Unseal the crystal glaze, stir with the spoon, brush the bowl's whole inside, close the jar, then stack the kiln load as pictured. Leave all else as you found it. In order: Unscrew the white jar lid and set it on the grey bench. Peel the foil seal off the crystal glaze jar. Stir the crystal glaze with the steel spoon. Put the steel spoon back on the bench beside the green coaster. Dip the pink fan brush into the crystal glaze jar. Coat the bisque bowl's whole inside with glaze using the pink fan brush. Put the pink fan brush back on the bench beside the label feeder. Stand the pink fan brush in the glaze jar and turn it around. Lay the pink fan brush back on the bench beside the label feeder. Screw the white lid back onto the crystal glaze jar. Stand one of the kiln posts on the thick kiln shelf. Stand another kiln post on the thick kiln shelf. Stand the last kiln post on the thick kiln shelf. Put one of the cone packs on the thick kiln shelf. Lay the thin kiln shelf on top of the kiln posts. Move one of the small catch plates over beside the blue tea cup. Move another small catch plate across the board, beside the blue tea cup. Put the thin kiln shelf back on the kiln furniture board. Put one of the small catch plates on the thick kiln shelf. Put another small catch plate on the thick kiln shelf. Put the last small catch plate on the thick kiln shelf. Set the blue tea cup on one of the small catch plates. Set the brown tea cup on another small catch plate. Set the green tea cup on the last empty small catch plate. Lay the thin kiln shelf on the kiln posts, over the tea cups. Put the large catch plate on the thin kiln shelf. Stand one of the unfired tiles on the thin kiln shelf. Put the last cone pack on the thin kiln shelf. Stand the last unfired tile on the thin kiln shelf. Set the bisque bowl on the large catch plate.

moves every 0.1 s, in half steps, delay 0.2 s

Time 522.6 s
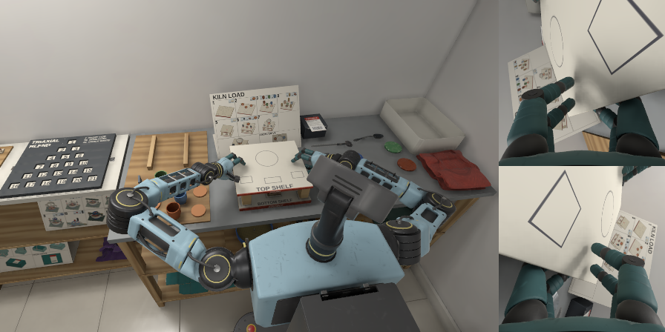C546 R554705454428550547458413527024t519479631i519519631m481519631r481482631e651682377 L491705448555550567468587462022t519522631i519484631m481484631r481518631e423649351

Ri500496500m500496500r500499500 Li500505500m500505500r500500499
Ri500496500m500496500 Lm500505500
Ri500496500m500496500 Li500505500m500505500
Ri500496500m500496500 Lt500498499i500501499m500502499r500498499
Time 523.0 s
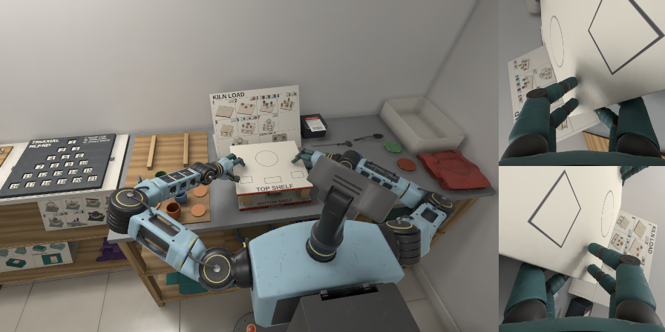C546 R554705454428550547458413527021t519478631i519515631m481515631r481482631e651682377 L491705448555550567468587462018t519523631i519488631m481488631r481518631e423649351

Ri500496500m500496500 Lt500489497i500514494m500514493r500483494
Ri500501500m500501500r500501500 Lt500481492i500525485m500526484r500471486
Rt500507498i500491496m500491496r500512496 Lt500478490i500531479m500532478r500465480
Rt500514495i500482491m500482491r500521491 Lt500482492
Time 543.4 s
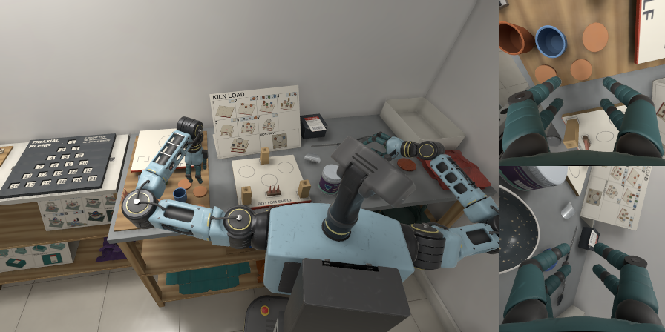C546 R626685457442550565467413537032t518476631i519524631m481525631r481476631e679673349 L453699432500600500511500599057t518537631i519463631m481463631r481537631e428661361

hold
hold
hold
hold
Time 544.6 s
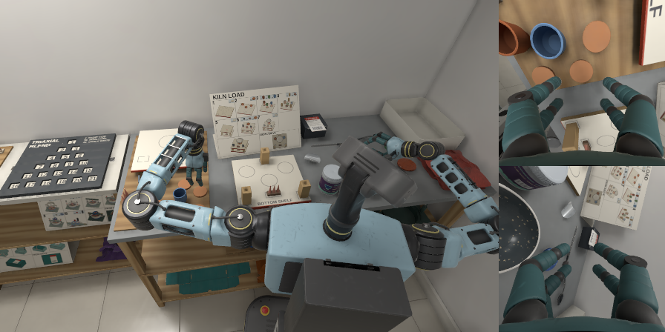C546 R626685457442550565467413537032t518476631i519524631m481525631r481476631e679673349 L452708431500600500511500599058t518537631i519463631m481463631r481537631e427662359

hold
hold
hold
hold
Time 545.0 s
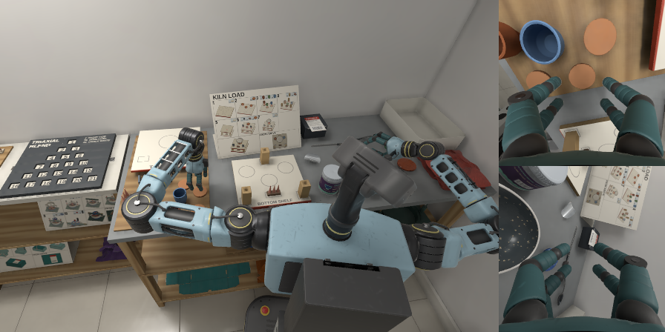C546 R625685457442550565467413537032t518476631i519524631m481525631r481476631e679673349 L452710431500600500511500599058t518537631i519463631m481463631r481537631e427662358

hold
hold
hold
hold
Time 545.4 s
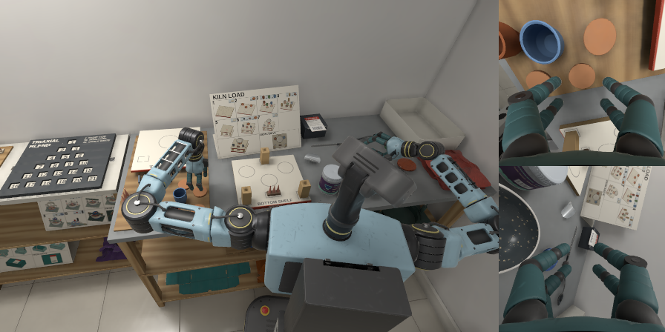C546 R625685457442550565467413537032t518476631i519524631m481525631r481476631e679673349 L452710431500600500511500599058t518537631i519463631m481463631r481537631e427662358

L499522499
L499546499
L499564499
L499564499
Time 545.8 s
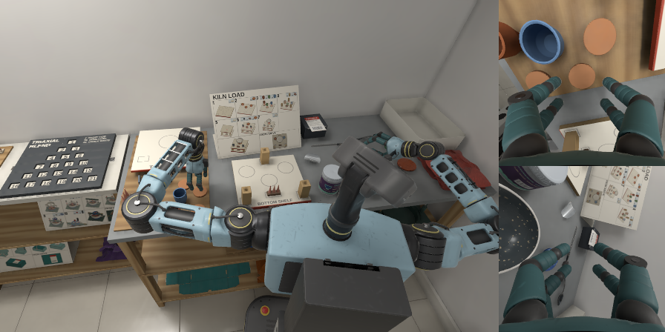C546 R625685457442550565467413537032t518476631i519524631m481525631r481476631e679673349 L452712431500600500511500599058t518537631i519463631m481463631r481537631e427662358

L500554500
L500540500
L500524497
hold
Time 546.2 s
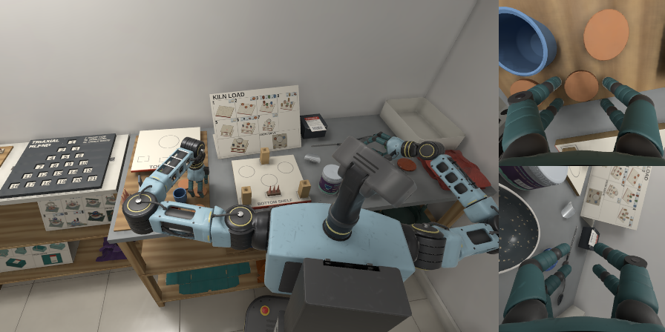C546 R625685457442550565467413537032t518476631i519524631m481525631r481476631e679673349 L451723431500600500511500599058t518537631i519463631m481463631r481537631e427663359

hold
hold
hold
Lt500495500i500505500m500505500r500495500
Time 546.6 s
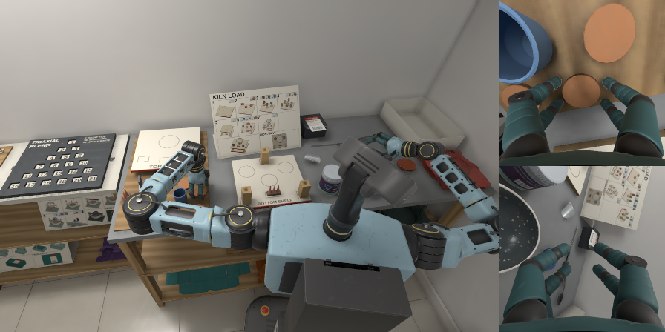C546 R626685457442550565467413537032t518476631i519524631m481525631r481476631e679673349 L451725431500600500511500599057t518537631i519463631m481463631r481537631e427663359

hold
hold
Lt500495500i500505500m500505500r500495500
Lt500495500i500505500m500505500r500495500
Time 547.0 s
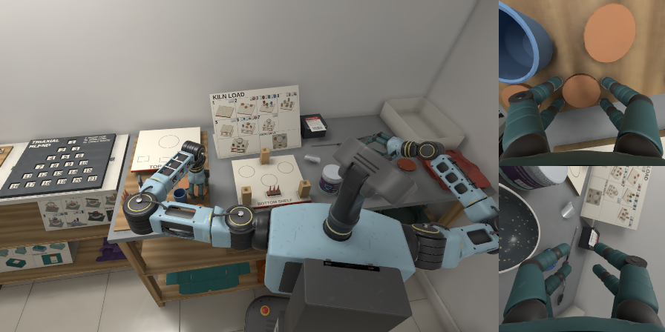C546 R626685457442550565467413537032t518476631i519524631m481525631r481476631e679673349 L451725431500600500511500599051t518533631i519466631m481466631r481534631e427663359

Lt500495500i500505500m500505500r500495500
Lt500495500i500505500m500505500r500495500
Lt500498500i500505500m500505500r500495500
Lt500500499i500501500m500501500r500494500
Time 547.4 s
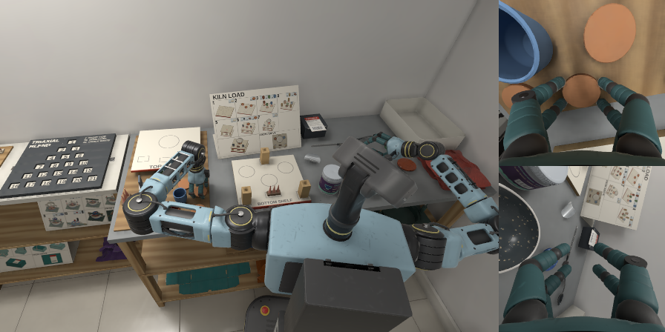C546 R626685457442550565467413537032t518476631i519524631m481525631r481476631e679673349 L451725431500600500511500599043t518529631i519470631m481470631r481530631e427663359

Lt500498499i500503499m500503499r500498499
Lt500494499i500508498m500508498r500493498
Lt500491498i500514497m500514497r500488497
L500496497t500490498i500515497m500515497r500486497
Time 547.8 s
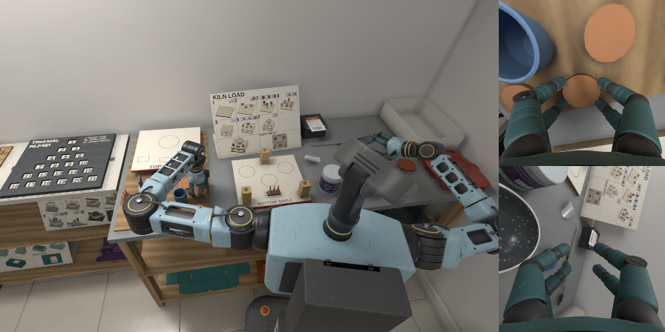C546 R626685457442550565467413537032t518476631i519524631m481525631r481476631e679673349 L451725431500600500511500599043t518529631i519470631m481470631r481529631e427663359

L501488499
L500470500
L501450499
L500448497
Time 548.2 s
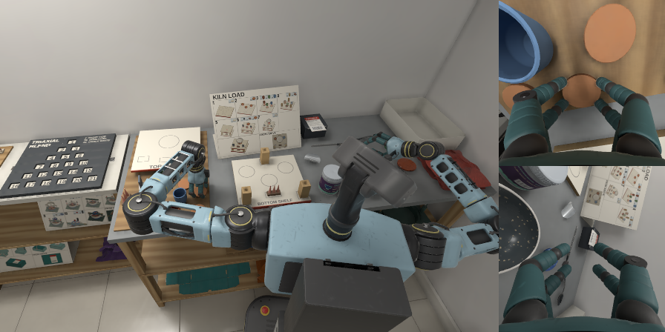C546 R625685457442550565467413537032t518476631i519524631m481525631r481476631e679673349 L451724431500600500511500599040t519527631i519471631m481472631r481528631e427663359

L500466497
hold
hold
hold
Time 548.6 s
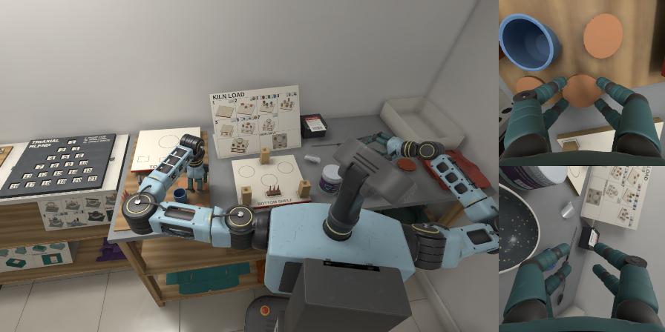C546 R625685457442550565467413537032t518476631i519524631m481525631r481476631e679673349 L451717431500600500511500599040t519527631i519471631m481472631r481528631e427662358

hold
hold
hold
hold
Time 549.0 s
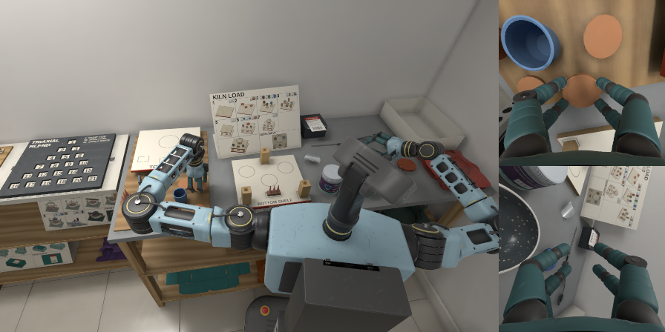C546 R625685457442550565467413537032t518476631i519524631m481525631r481476631e679673349 L451717431500600500511500599040t519527631i519471631m481472631r481528631e427662358

L527464508500506500500
L555430520500512500500
L585416531500520500500
L600428536500526500500
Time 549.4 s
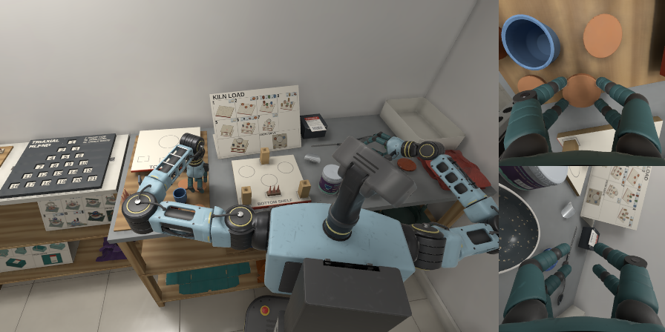C546 R625685457442550565467413537032t518476631i519524631m481525631r481476631e679673349 L455712433500600500515500599040t519527631i519471631m481472631r481528631e428662361

L611444541500528500500e535482593
L616458542500530500500e542478594
L618468542500530500500
L618476542500530500500
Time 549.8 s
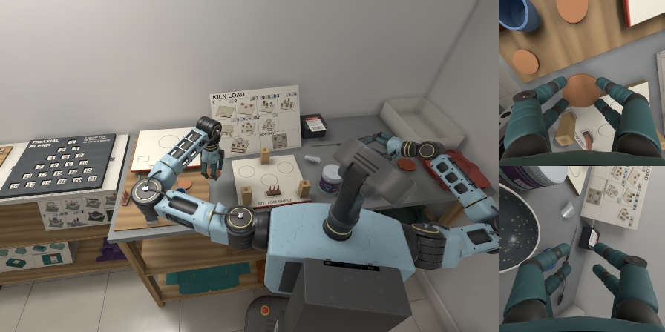C546 R625685457442550565467413537032t518476631i519524631m481525631r481476631e679673349 L472701439500600500529500596040t519527631i519471631m481472631r481528631e433659377

L620482543501528499500
L621488544501528499500
L621494544501528499500
L621500544501530499500
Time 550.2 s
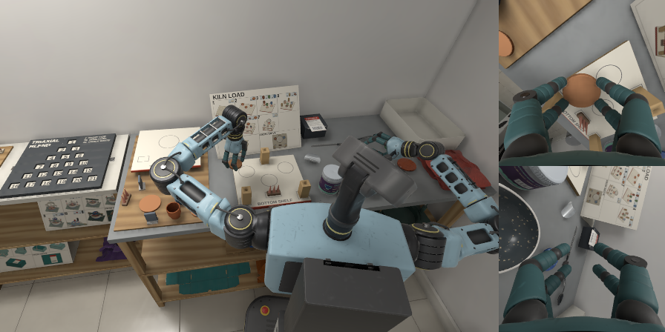C546 R626685457442550565467413537032t518476631i519524631m481525631r481476631e679673349 L494697448499600499546501589040t519527631i519471631m481472631r481528631e445656394

L623506543501530499500
L623512543501530499500
L620520543501528499500
L617530543503528497500
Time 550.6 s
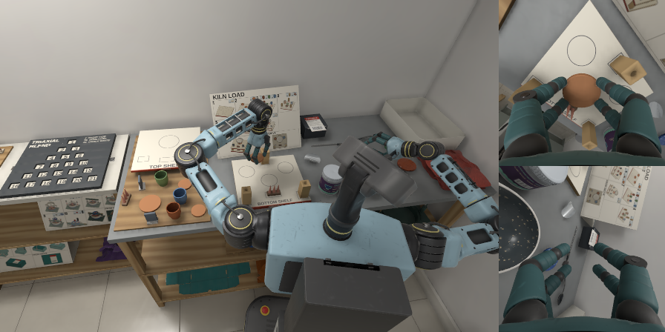C546 R626685457442550565467413537032t518476631i519524631m481525631r481476631e679673349 L519698457499600499563502577040t519527631i519471631m481472631r481528631e463655408

L613544542503528497500
L601558537504526498500
L571580526504516498500
L538594515
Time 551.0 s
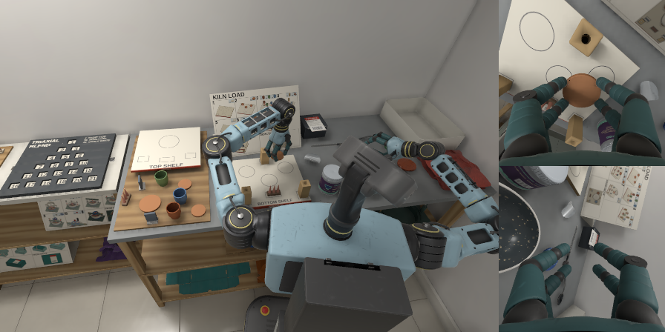C546 R626685457442550565467413537032t518476631i519524631m481525631r481476631e679673349 L538703464499600498575502566040t519527631i519471631m481472631r481528631e483657415

L510584507
L499562501
L496544499
L497532497
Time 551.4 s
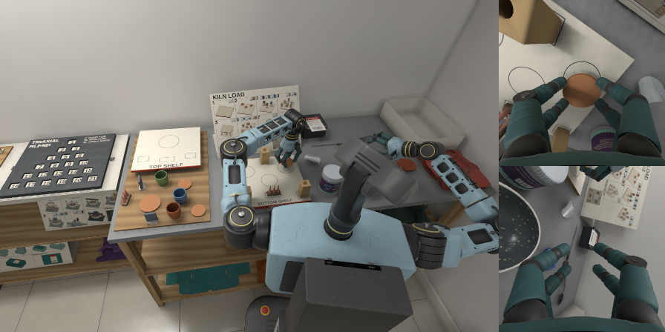C546 R626685457442550565467413537032t518476631i519524631m481525631r481476631e679673349 L545718467499600499578501563040t519527631i519471631m481472631r481528631e488664416

L497518497
hold
hold
L496500499
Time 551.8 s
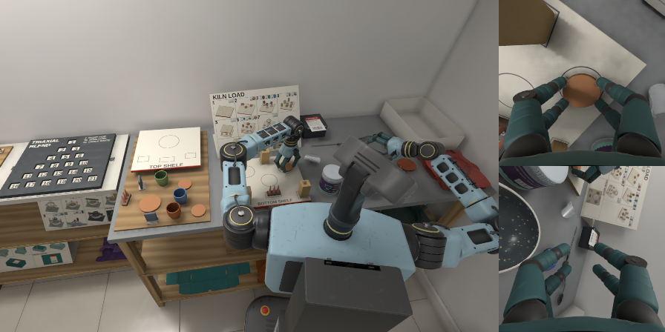C546 R626685457442550565467413537032t518476631i519524631m481525631r481476631e679673349 L545724467500600500578500563040t519527631i519471631m481472631r481528631e488666416

hold
hold
L499500499
Lt500496500i500507499m500507499r500493499
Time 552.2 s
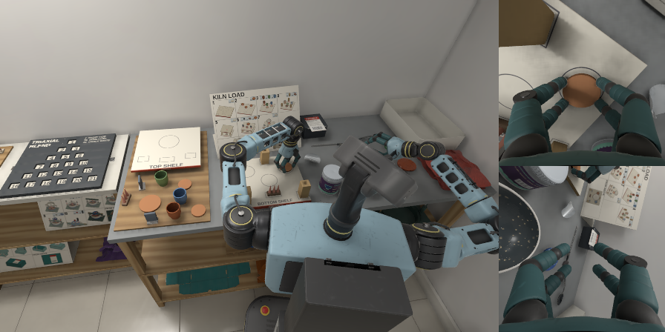C546 R626685457442550565467413537032t518476631i519524631m481525631r481476631e679673349 L545724467500600500578500563040t519527631i519471631m481472631r481528631e488666416

Lt500501500i500501500m500501500r500501500
Lt500502500i500498500m500498500r500502500
Lt500504500i500496500m500496500r500504500
Lt500507500i500492500m500492500r500507500
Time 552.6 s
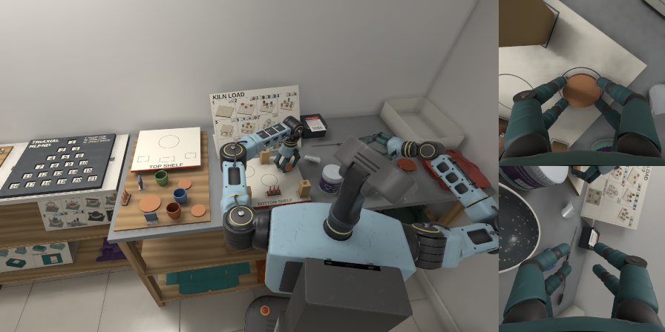C546 R626685457442550565467413537032t518476631i519524631m481525631r481476631e679673349 L545724467500600500578500563042t519529631i519471631m481471631r481529631e488666416

Lt500507500i500492500m500492500r500508500
Li500493500m500493500r500508500
Lt500502500i500497500m500495500r500506500
L497486497i500499500
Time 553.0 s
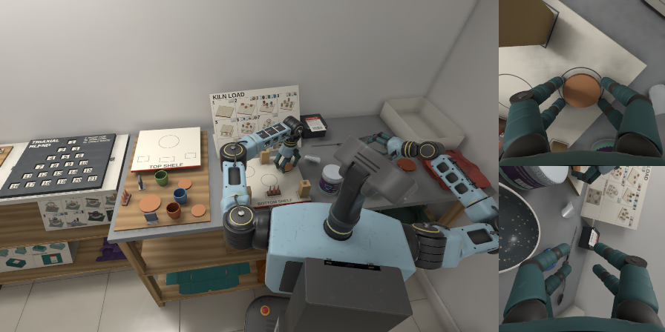C546 R626685457442550565467413537032t518476631i519524631m481525631r481476631e679673349 L545724467500600500578500563055t519535631i519464631m481465631r481535631e488666416

L497460497i500501500m500501500
L499450499i500502500r500499500
L499464499r500497500
hold
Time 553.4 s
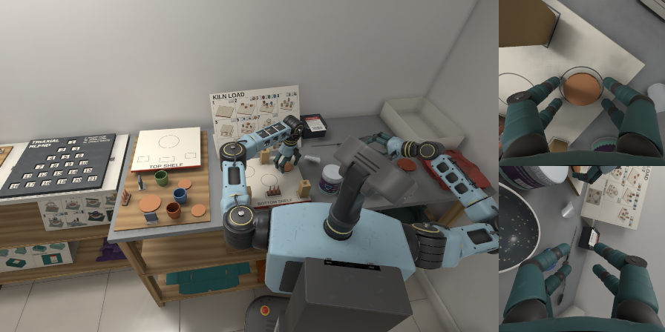C546 R626685457442550565467413537032t518476631i519524631m481525631r481476631e679673349 L545720467500600500578500563058t519536631i519462631m481462631r481539631e487663416

Lm500501500
hold
hold
hold
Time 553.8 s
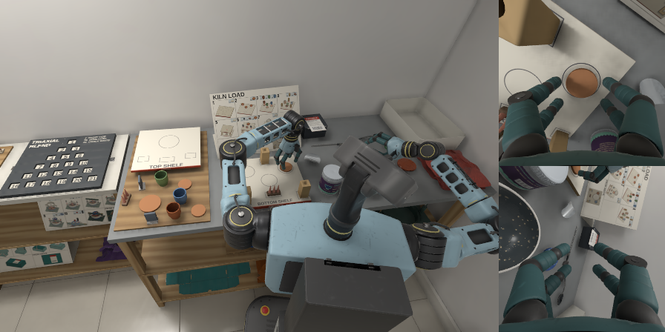C546 R626685457442550565467413537032t518476631i519524631m481525631r481476631e679673349 L545717467500600500578500563056t519536631i519464631m481463631r481537631e488663416

hold
L496498496
hold
hold
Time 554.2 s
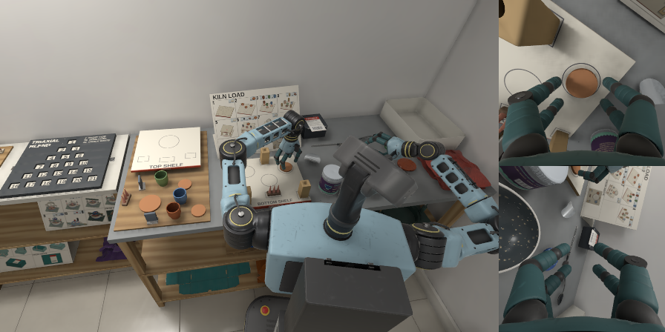C546 R626685457442550565467413537032t518476631i519524631m481525631r481476631e679673349 L545717467500600500578500563056t519536631i519464631m481463631r481536631e487663416

hold
hold
hold
hold
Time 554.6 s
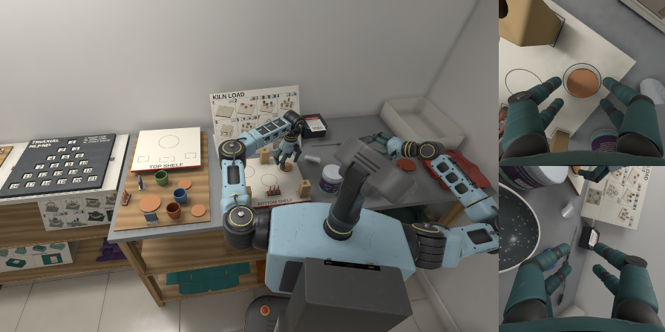C546 R626685457442550565467413537032t518476631i519524631m481525631r481476631e679673349 L545717467500600500578500563056t519536631i519464631m481463631r481536631e487663416

hold
Re499502504 L468464479500494500500t500501500i500499500m500499500r500501500e464478495
L437430460500486500500
L408416441500478500500
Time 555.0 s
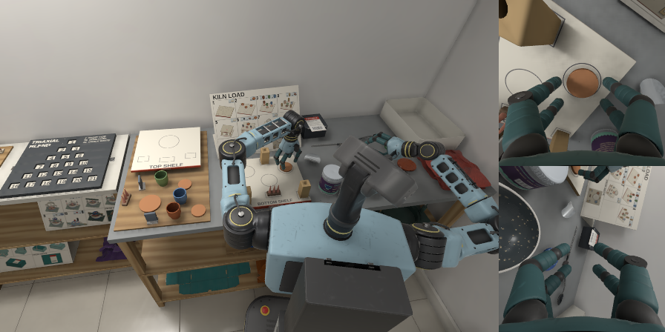C546 R626685457442550565467413537032t518476631i519524631m481525631r481476631e679673349 L545717467500600500578500563056t519536631i519464631m481463631r481536631e485662416

L393428431500474500500
L384446426497472500500
L380460422497470500500
L378470420496470502500
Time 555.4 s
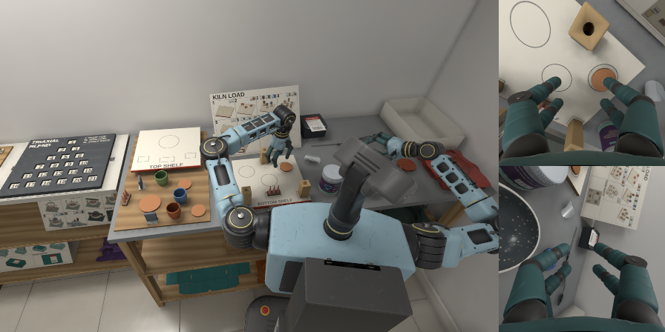C546 R626685456442550565467413537032t518476631i519524631m481525631r481476631e679673349 L529703457500600502569499573058t519537631i519463631m481463631r481537631e465656409

L377478419496470502500
L378484417496470502500
L375490418497470500500
L375496418497470500500
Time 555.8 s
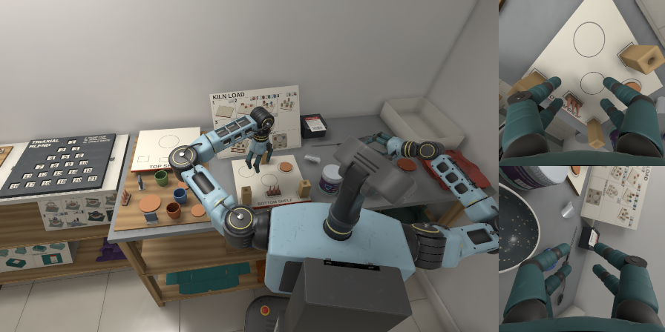C546 R626685457442550565467413537032t518476631i519524631m481525631r481476631e679673349 L504698441500600501552499586058t519537631i519463631m481463631r481537631e445657394

L375502418497470500500
L378508417496468502500
L378514417496468502500
L379522419497470503500
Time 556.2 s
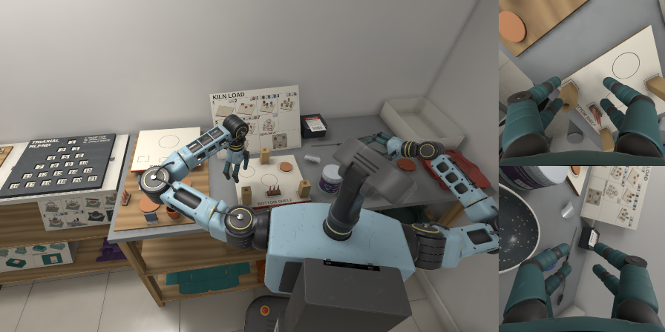C546 R625685457442550565467413537032t518476631i519524631m481525631r481476631e679673349 L485698428501600501537498593058t519537631i519463631m481463631r481537631e431659371

L381532420497472503500e481520359
Re499506501 L388550424499474501500e497522366
L400562432497478500500
L435550453499486501500
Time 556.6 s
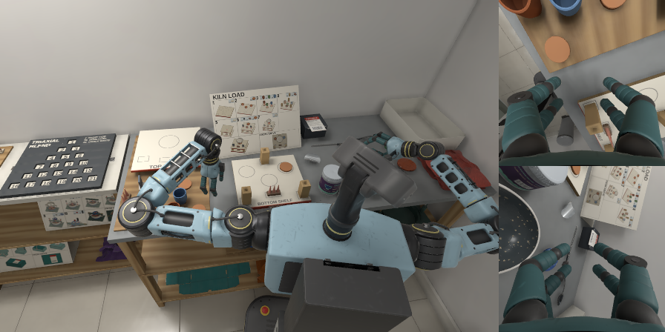C546 R625685457442550565467413537032t518476631i519524631m481525631r481476631e679674349 L463702414500600501519499598058t519537631i519463631m481463631r481537631e427663345

hold
hold
L499500499
hold
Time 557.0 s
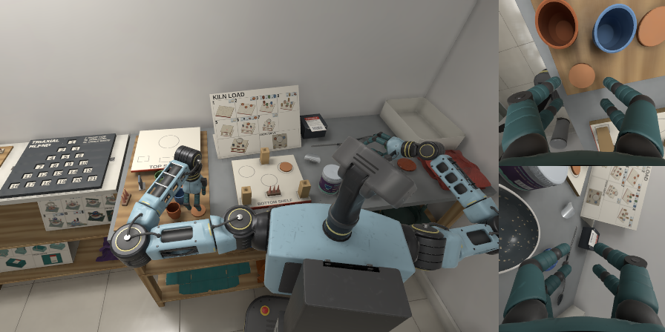C546 R625685456442550565467413537032t518476631i519524631m481525631r481476631e679674349 L453710407500600500511499599058t519537631i519463631m481463631r481537631e428664335

hold
hold
hold
hold
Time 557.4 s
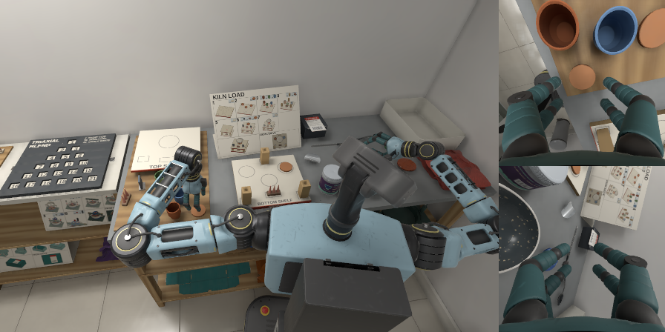C546 R625685457442550565467413537032t518476631i519524631m481525631r481476631e679674349 L452710407500600500511500599058t519537631i519463631m481463631r481537631e428664335

hold
hold
hold
L500524497
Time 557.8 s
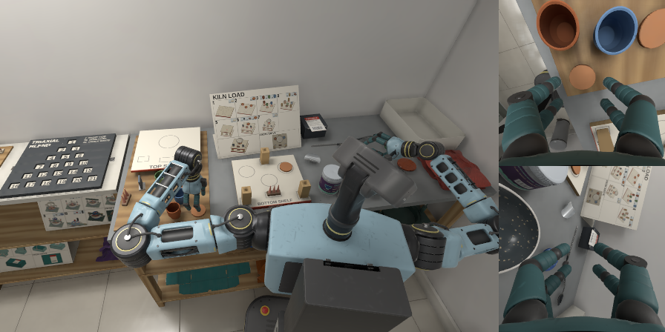C546 R625685457442550565467413537032t518476631i519524631m481525631r481476631e679674349 L452710407500600500511500599058t519537631i519463631m481463631r481537631e428664335

L499548499
L497562497
L497562497
L500554497
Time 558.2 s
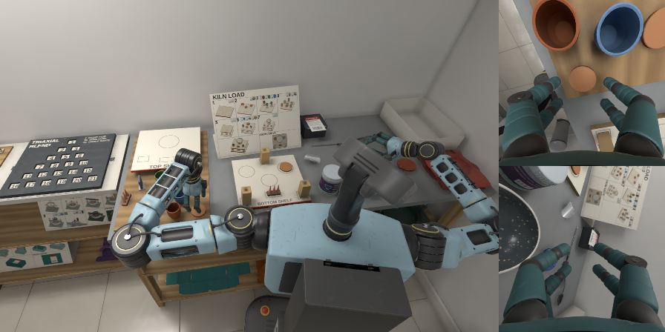C546 R625685457442550565467413537032t518476631i519524631m481525631r481476631e679674349 L452716407500600500511500599058t519537631i519463631m481463631r481537631e428663334

L500542497e501504501
L500524497
hold
hold
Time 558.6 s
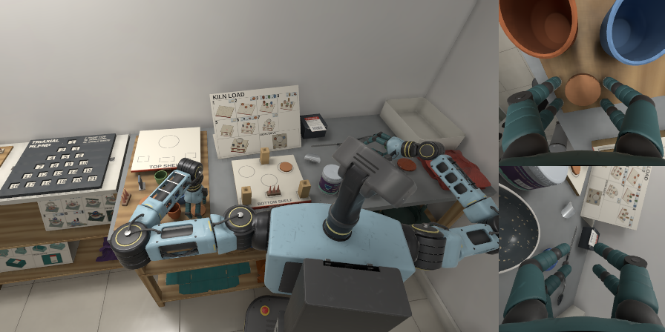C546 R625685457442550565467413537032t518476631i519524631m481525631r481476631e679674349 L452725407500600500511500599058t519537631i519463631m481463631r481537631e428664334

hold
Lt500495500i500505500m500505500r500495500
hold
Lt500495500
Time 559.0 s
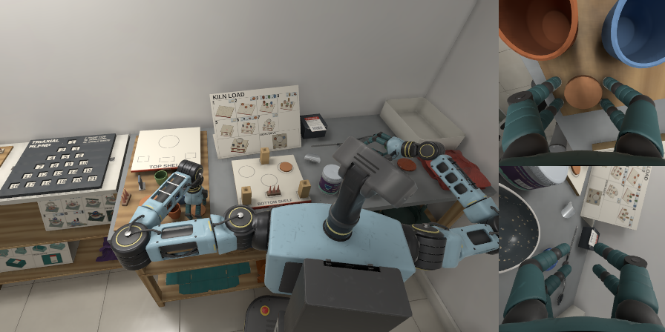C546 R626685457442550565467413537032t518476631i519524631m481525631r481476631e679674349 L452725407500600500511500599057t519537631i519463631m481463631r481537631e428664334

Lt500495500i500505500m500505500r500495500
Lt500495500i500505500m500505500r500495500
Lt500495500i500505500m500505500r500495500
Lt500495500i500505500m500505500r500495500
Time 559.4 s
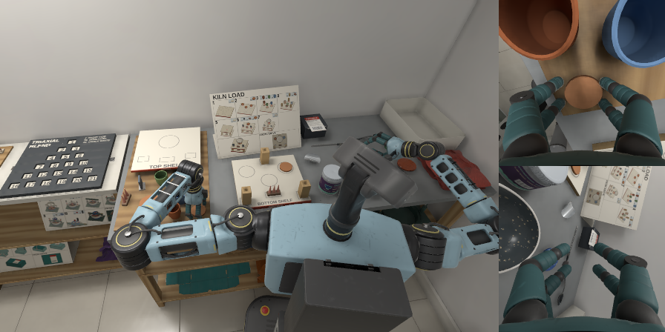C546 R626685457442550565467413537032t518476631i519524631m481525631r481476631e679674349 L452725406500600500511500599047t519531631i519467631m481466631r481534631e428664334

Lt500495500i500505500m500505500r500495500
Lt499500500i500505500m500501500r500495500
Lt500499500i500501500r500499500
Lt500496499i500506499m500507499r500495499
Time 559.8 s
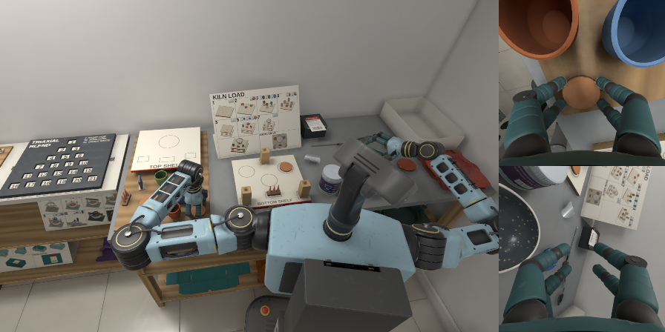C546 R626685457442550565467413537032t518476631i519524631m481525631r481476631e679674349 L452725407500600500511500599039t519527631i519471631m481469631r481530631e428664334

Lt500492498i500511497m500512498r500490498
Lt500490498i500515497m500515497r500486497
Li500514497m500515497
L500496500t500492498i500513497
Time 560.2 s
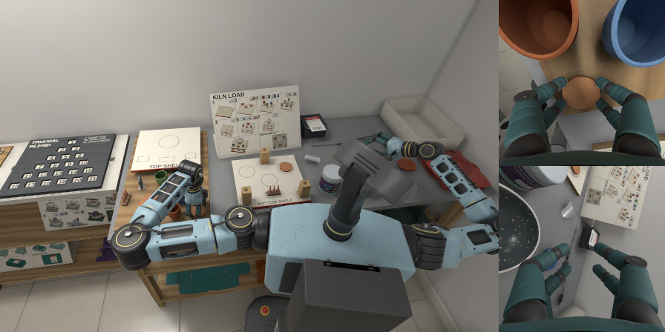C546 R626685457442550565467413537032t518476631i519524631m481525631r481476631e679674349 L452725406500600500511500599037t519525631i519472631m481469631r481529631e428664334

L500488500
L501470499t500494499i500510498m500512498r500489498
L500450497t500496499i500508498m500510498r500491498
L500448497
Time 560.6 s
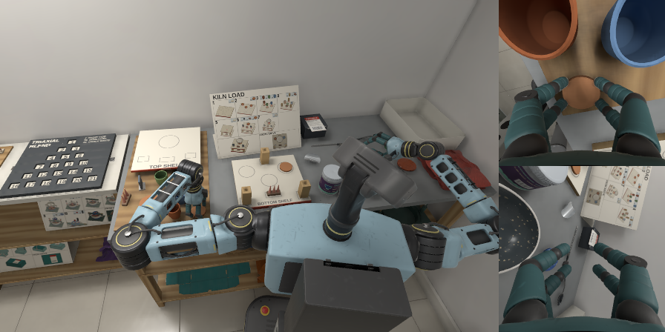C546 R625685457442550565467413537032t518476631i519524631m481525631r481476631e679674349 L452724407500600500511500599035t519525631i519473631m481470631r481529631e428664334

L500468497t499494499i500510498m500511498r500490498
Lt499493498i500511497m500513497r500488497
Li500512497r500487497
Lt500493498
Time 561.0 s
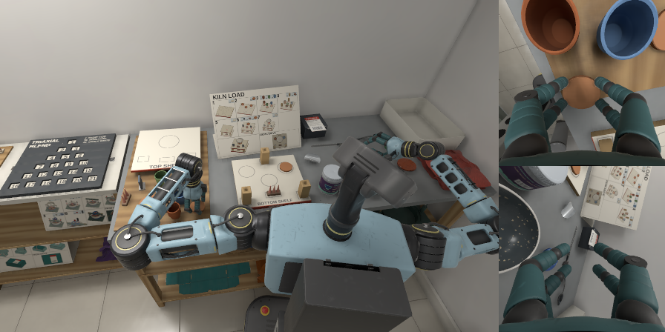C546 R626685457442550565467413537032t518476631i519524631m481525631r481476631e679674349 L452717407500600500511500599036t519525631i519473631m481470631r481529631e428664334

hold
hold
L501498499
hold
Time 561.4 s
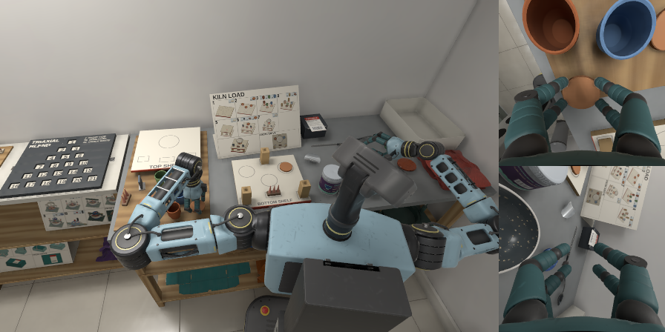C546 R625685457442550565467413537032t518476631i519524631m481525631r481476631e679674349 L452717407500600500511500599035t519525631i519473631m481470631r481529631e428664334

hold
L501500499
hold
hold
